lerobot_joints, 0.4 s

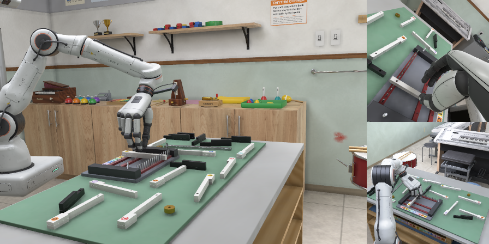R joints -18 25 90 -66 107 96, 593 33 85, 0 -3 -100, -25 -97 3, 29, tips 21 42 177, 34 91 178, 9 92 178, -14 57 94, -30 55 85. Torso joints 385. Base. Camera 999 -1211 387, -19 97 -17, 98 18 -4
{"j1.pos": -17.8, "j2.pos": 24.8, "j3.pos": 90.1, "j4.pos": -66.4, "j5.pos": 107.1, "j6.pos": 96.2, "grip.pos": 21, "thumb_x.pos": 21.1, "thumb_y.pos": 41.7, "thumb_z.pos": 176.5, "index_x.pos": 33.8, "index_y.pos": 91.3, "index_z.pos": 178.0, "middle_x.pos": 9.3, "middle_y.pos": 91.9, "middle_z.pos": 177.7, "ring_x.pos": -13.7, "ring_y.pos": 57.3, "ring_z.pos": 93.6, "little_x.pos": -30.0, "little_y.pos": 55.4, "little_z.pos": 84.6, "t1.pos": 385.3, "forward.pos": 0.0, "left.pos": 0.0, "turn_left.pos": 0.0}

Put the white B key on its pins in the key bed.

{"j1.pos": -8.8, "j2.pos": 21.7, "j3.pos": 92.2, "j4.pos": -66.3, "j5.pos": 103.8, "j6.pos": 92.3, "grip.pos": 27, "thumb_x.pos": 21.2, "thumb_y.pos": 38.1, "thumb_z.pos": 176.5, "index_x.pos": 33.8, "index_y.pos": 94.6, "index_z.pos": 178.1, "middle_x.pos": 9.3, "middle_y.pos": 95.4, "middle_z.pos": 177.8, "ring_x.pos": -14.6, "ring_y.pos": 57.4, "ring_z.pos": 93.0, "little_x.pos": -29.6, "little_y.pos": 55.3, "little_z.pos": 84.7, "t1.pos": 385.2, "forward.pos": 0.0, "left.pos": 0.0, "turn_left.pos": 0.0}
